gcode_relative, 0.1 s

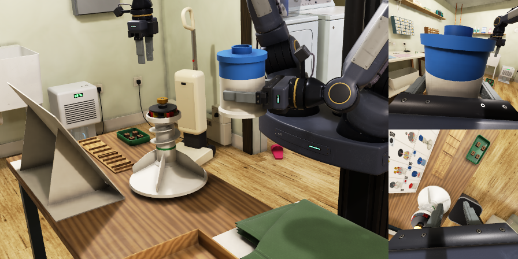R 435 -414 1089, 0 0 -100, -83 -56 0, 44. L 470 92 1092, 54 -84 0, -84 -54 0, 98. Base. Camera 1086 877 1356, -50 -80 -34, -83 55 -5

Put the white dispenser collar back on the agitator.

T1 G91 G1 X-5.8 Y-20.5 Z5.8
T2 G91 G1 X1.2 Y-18.0 Z0.0 A0.0 B0.0 C-1.5 S88.0
